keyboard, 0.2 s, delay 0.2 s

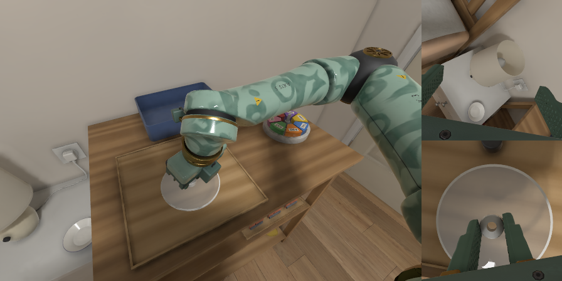R -46 349 246, -22 95 20, 68 1 74, 27. L -527 57 -40, -55 66 51, 29 -42 86, 110. Base. Head -25 43. Camera 1222, 0 68 73, 100 0 0

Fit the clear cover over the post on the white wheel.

R> d41 r7 w35 e7 x5
